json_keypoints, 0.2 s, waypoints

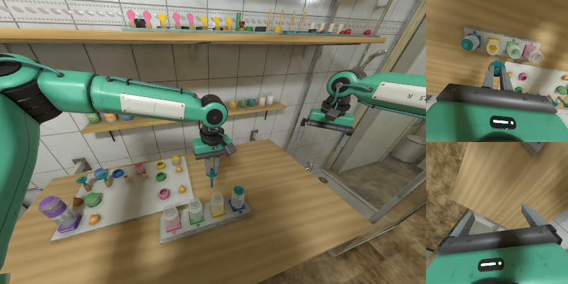R 581 -364 1167, 0 0 -100, 47 88 0, 110. L 494 14 1115, -1 1 -100, -33 94 1, 14. Base. Camera 144 1 1459, 83 2 -55, 3 -100 0
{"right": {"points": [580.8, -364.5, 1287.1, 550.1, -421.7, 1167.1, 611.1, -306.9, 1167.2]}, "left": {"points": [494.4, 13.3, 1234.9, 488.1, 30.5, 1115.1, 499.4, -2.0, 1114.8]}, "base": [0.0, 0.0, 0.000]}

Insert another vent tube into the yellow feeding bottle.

{"right": {"points": [580.8, -364.6, 1287.4, 550.2, -421.9, 1167.4, 611.2, -307.1, 1167.5]}, "left": {"points": [487.1, -7.6, 1196.2, 481.9, 5.5, 1076.2, 490.7, -20.4, 1076.1]}, "base": [0.3, -0.1, 0.000]}
